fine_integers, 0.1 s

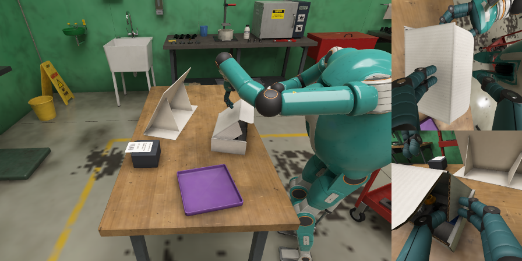R 461 -120 915, 80 44 -40, 48 -88 -2, 1, tips 0 -8 145, 12 11 147, -12 9 146. L 455 -5 1016, -35 -28 -90, -93 -3 37, 76, tips 0 47 146, 12 -46 147, -12 -46 147. Base. Camera 415 1014 1495, 21 -81 -54, -97 -24 -2
46086,-12025,91506,-23436,-5807,-15304,84,0,-819,14531,1151,1100,14683,-1152,851,14585,45531,-508,101596,19735,-18236,-953,7572,0,4715,14558,1151,-4567,14689,-1152,-4567,14676,0,0,0

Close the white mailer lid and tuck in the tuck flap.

46052,-11958,91133,-23499,-5928,-15144,10,0,284,13984,1151,-363,14111,-1152,739,14561,46014,-1604,99803,19588,-18213,-1149,7604,0,4746,14558,1152,-4603,14689,-1152,-4604,14676,-9,-5,-1
